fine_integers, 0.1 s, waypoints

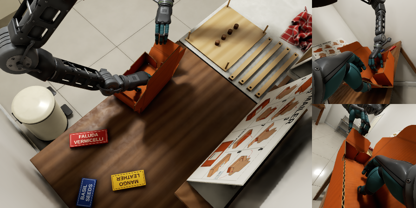R 83 -123 27, 9 32 -94, 8 94 33, 39, tips 15 20 124, 21 74 125, 4 74 126, -13 75 122. L -41 23 119, 45 -34 -83, -65 50 -56, 46, tips 14 -16 125, 21 -77 126, 4 -77 125, -12 -77 122. Base. Camera 580 -443 1079, -34 27 -90, 53 84 5
8330,-12304,2699,1376,30203,5083,3943,1473,1978,12436,2069,7406,12530,378,7436,12555,-1250,7459,12163,-4068,2337,11863,-12272,24826,-7603,4620,1434,-1554,12460,2080,-7652,12563,418,-7695,12517,-1243,-7719,12180,0,0,0

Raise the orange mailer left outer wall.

8306,-12426,2098,1388,30177,5161,5044,1773,892,12535,1948,7325,12533,381,7453,12560,-1247,7463,12159,-1025,-4644,14216,-8835,27489,-7350,4360,1548,-1911,12365,2076,-7720,12557,421,-7665,12588,-1241,-7725,12177,-1,1,0
